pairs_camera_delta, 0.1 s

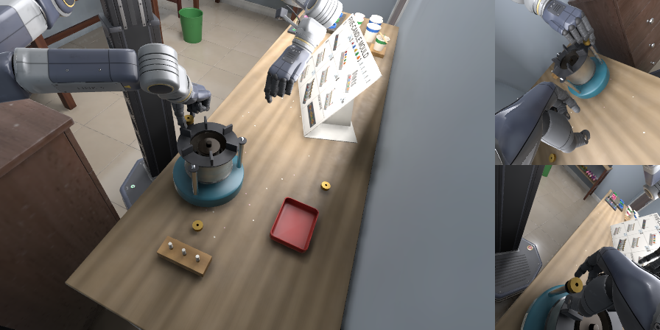R -154 -120 698, -10 63 77, 30 -72 63, 20, tips 15 23 125, 15 71 126, 6 45 68, -10 40 61, -22 40 54. L 79 -198 764, -10 63 77, 66 -54 52, 21, tips 15 -22 124, 15 -72 125, 6 -44 74, -10 -40 66, -21 -39 59. Base. Camera 649, 10 -63 -77

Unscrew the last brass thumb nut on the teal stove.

R: position x=-1 y=+0 z=+0 rotation rx=-2.7 ry=+16.3 rz=+19.4 grip=-1 thumb thumb_x=+0 thumb_y=+0 thumb_z=+0 index index_x=+0 index_y=+0 index_z=+0 middle middle_x=+0 middle_y=-2 middle_z=+5 ring ring_x=+0 ring_y=+0 ring_z=+2 little little_x=+1 little_y=-1 little_z=+4 | L: position x=+0 y=+0 z=+0 grip=-1 thumb thumb_x=+0 thumb_y=+0 thumb_z=+0 index index_x=+0 index_y=+0 index_z=+0 middle middle_x=+0 middle_y=+0 middle_z=+0 ring ring_x=+0 ring_y=+0 ring_z=+0 little little_x=+1 little_y=+0 little_z=+0 | base forward=+0 left=+0 turn_left=+0.0
